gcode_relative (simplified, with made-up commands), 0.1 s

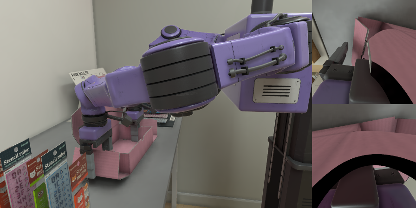R 472 -77 15, 0 0 -100, -9 -100 0, 6. L 509 208 50, -1 -2 -100, -11 -99 2, 94. Base. Camera 267 735 358, 14 -96 -23, -99 -14 -1

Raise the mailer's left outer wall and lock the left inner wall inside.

T1 G91 G1 X0.0 Y0.0 Z0.0 A0.0 B0.0 C0.0 S0.1
T2 G91 G1 X-0.2 Y-3.4 Z-2.4 A-0.8 B-0.5 C-0.1 S93.8
